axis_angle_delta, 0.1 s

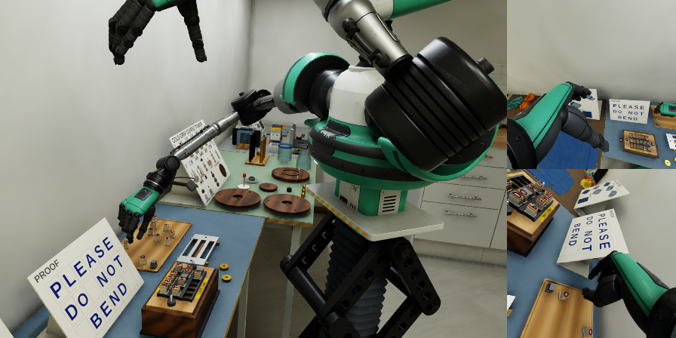R 486 -296 96, 22 0 -98, 66 73 15, 10, tips 15 29 124, 15 64 125, 6 44 74, -10 40 66, -21 39 60. L 453 84 595, 0 -35 -94, -100 0 0, 96, tips 15 12 123, 21 -106 124, 4 -106 125, -13 -107 122, -28 -104 102. Base. Camera 524 677 611, -34 -89 -31, -94 34 6

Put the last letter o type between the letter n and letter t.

right position: 0.8 -2.9 -1.2; rotation: -0.29 -0.15 0.94 11.5; gripper: 1.0; index: 0.0 -0.1 0.0; middle: 0.0 -0.1 0.0; ring: 0.0 0.0 0.0; little: 0.0 0.0 0.0
left position: 0.0 0.0 0.0
base: 0.0 0.0 0.0
